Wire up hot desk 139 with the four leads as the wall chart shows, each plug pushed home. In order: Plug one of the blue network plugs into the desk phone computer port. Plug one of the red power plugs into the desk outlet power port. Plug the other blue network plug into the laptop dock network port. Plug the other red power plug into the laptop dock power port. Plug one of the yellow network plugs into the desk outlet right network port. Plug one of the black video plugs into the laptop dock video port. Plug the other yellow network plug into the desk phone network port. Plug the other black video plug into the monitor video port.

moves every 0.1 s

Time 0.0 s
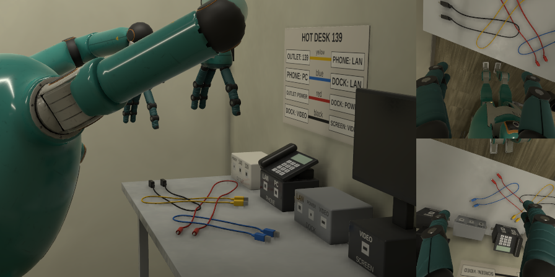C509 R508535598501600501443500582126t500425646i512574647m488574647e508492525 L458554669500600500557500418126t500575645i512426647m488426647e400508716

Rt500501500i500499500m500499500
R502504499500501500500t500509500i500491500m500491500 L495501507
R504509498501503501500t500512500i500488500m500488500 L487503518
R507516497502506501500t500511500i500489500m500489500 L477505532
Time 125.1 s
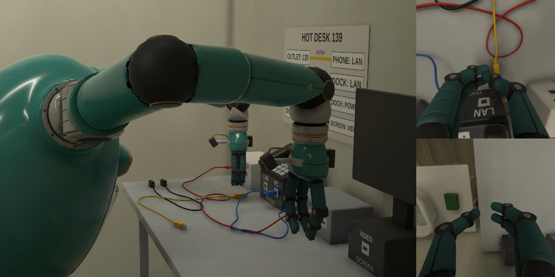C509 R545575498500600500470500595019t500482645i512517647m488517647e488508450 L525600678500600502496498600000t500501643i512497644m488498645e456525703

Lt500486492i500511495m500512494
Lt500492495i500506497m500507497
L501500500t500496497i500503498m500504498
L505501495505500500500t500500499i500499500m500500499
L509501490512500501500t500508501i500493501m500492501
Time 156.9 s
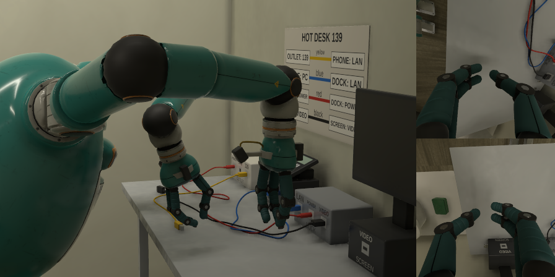C509 R533575515500600500470500595019t500482645i512517647m488517647e477508467 L496595577534593517583462542013t500515646i512485647m488486646e487520639

B494536500
B494536500
B494534501
B495532501
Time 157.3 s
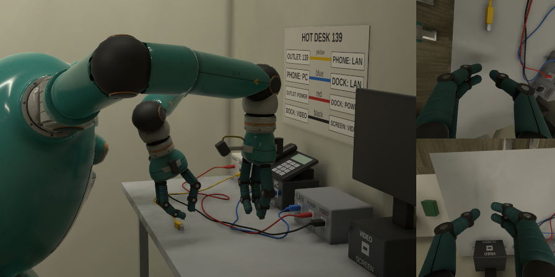C509 R526575530500600500470500595019t500482645i512517647m488517647e470508481 L489595591534593517583462542013t500515646i512485647m488486646e480520653

B495529500
B496526500
B496523500
B497519500
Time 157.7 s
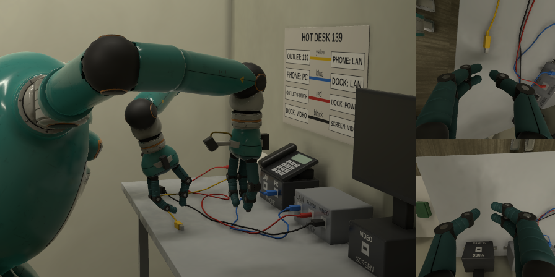C509 R521575539500600500470500595019t500482645i512517647m488517647e465508492 L485595601534593517583462542013t500515646i512485647m488486646e475520664

B497515500
B498511500
B499506500
hold
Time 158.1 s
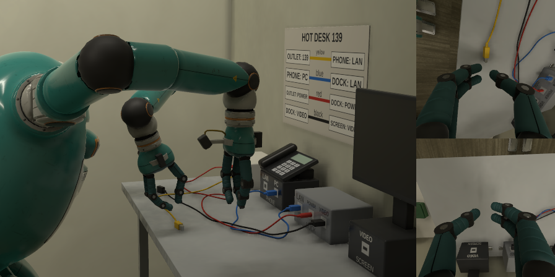C509 R518575545500600500470500595019t500482645i512517647m488517647e462508497 L482595607534593517583462542013t500515646i512485647m488486646e472520668

hold
hold
hold
hold
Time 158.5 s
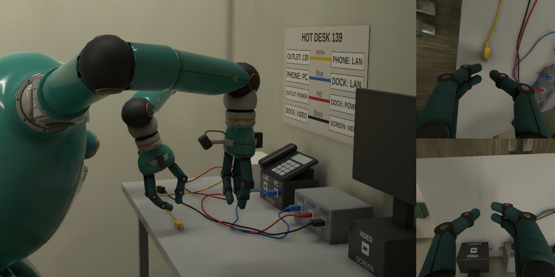C509 R519575545500600500470500595019t500482645i512517647m488517647e462508497 L482595606534593517583462542013t500515646i512485647m488486646e472520668

L498507506500501500500
L496515511
L495519515500502500500
L495520516
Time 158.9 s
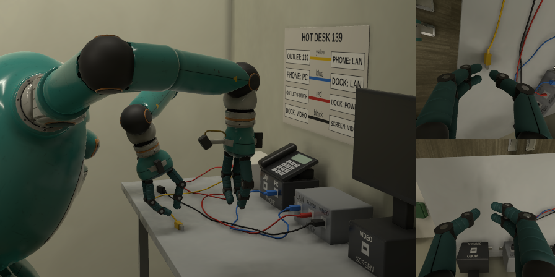C509 R519575545500600500470500595019t500482645i512517647m488517647e462508497 L481600610534593517583462540013t500515646i512485647m488486646e473523672

L496520513500501500500
L498519508500501499500
L500514505
L501509502
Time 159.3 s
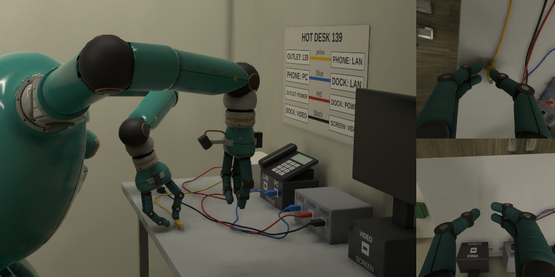C509 R519575545500600500470500595019t500482645i512517647m488517647e462508497 L480607614535592516584461539013t500515646i512485647m488486646e473527675

L503505501500500501500
L503504502
L505504502
L506506503
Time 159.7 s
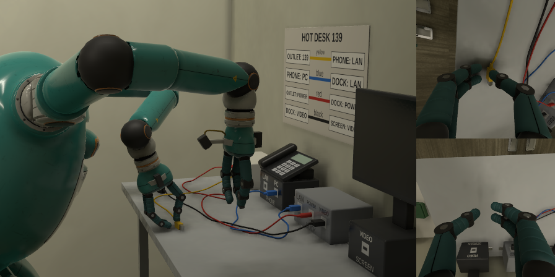C509 R518575545500600500470500595019t500482645i512517647m488517647e462508497 L481609615535592516584462539012t500514645i512485647m488486646e473527675

L506507503499500502500t500502501
L506507503498500504500
L506507503497500506500
L506507504497500507500
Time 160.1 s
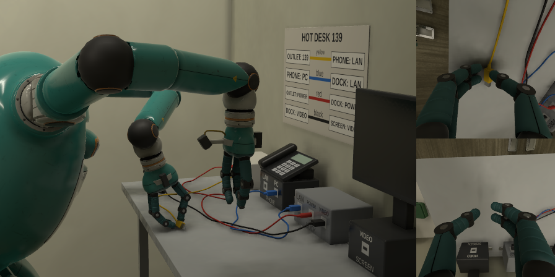C509 R518575545500600500470500595019t500482645i512517647m488517647e462508497 L483609616531594514585466540012t500515644i512485647m488486646e473528678

L506508504496500508500
L505507503496501510500t500500501
L505504502495501511500
L506504503493500513500t500498500i500498501m500499501
